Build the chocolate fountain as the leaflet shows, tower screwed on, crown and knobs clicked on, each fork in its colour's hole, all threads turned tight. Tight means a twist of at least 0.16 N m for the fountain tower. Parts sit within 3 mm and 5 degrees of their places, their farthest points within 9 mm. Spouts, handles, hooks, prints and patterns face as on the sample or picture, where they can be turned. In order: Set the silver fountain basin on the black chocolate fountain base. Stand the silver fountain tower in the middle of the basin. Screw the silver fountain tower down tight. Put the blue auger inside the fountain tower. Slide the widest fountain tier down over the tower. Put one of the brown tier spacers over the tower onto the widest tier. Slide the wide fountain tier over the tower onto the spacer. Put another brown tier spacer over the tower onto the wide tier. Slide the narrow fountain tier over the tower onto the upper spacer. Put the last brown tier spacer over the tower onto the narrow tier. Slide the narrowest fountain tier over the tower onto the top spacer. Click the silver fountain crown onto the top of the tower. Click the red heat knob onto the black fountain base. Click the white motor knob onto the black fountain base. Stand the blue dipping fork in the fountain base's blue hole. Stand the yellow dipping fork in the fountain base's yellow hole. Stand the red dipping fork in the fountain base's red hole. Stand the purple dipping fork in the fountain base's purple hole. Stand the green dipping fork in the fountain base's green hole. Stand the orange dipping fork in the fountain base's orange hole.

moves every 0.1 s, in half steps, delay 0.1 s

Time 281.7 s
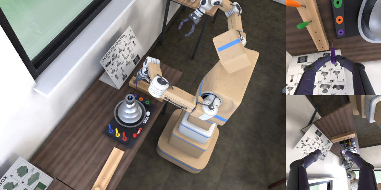C560 R589815566445577466552500415065t500459646i500540647e675784589 L506857482472594520441500419009t500513646i500487646e536774419

L490506456500482500500
L495504471500490500500
L499500485498494501500
hold
hold
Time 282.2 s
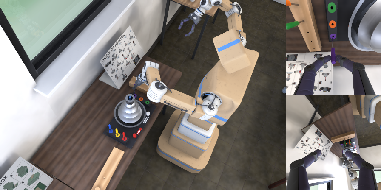C560 R589815566445577466552500415065t500459646i500540647e675784589 L504859474470594517451500413009t500513646i500487646e534775412

hold
hold
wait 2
L498502496496500497500
L498506496494500496500
L499504498495500498500
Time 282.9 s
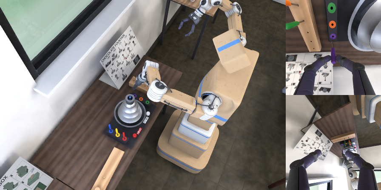C560 R589814566445577466552500415065t500459646i500540647e675784589 L504859474470594515452499412009t500513646i500487646e534775413

L501502497
L503504496
L502508495
hold
L501500497
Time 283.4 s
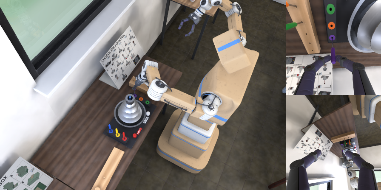C560 R589815566445577466552500415065t500459646i500540647e675784589 L504861474471595513452497413009t500513646i500487646e534776415

hold
hold
hold
L501504497
L501512497
L501520497
